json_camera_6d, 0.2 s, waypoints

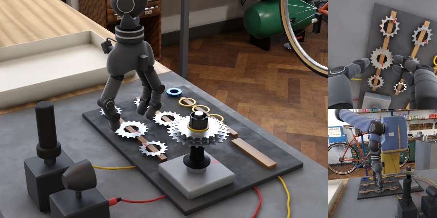R -72 12 1185, -1 88 47, 73 -32 60, 64, tips 0 -47 177, 15 40 178, -15 40 178. Camera 630, 1 -88 -47
{"arm": {"position": [-0.072, 0.012, 1.185], "rotation": [-0.682, -0.348, 0.643, 0.731, -0.316, 0.605], "gripper": 0.064, "thumb": [0.000, -0.047, 0.177], "index": [0.015, 0.040, 0.178], "middle": [-0.015, 0.040, 0.178]}}

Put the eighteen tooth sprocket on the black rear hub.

{"arm": {"position": [-0.072, 0.013, 1.185], "rotation": [-0.682, -0.348, 0.644, 0.732, -0.315, 0.604], "gripper": 0.058, "thumb": [0.000, -0.042, 0.176], "index": [0.015, 0.039, 0.178], "middle": [-0.015, 0.039, 0.178]}}
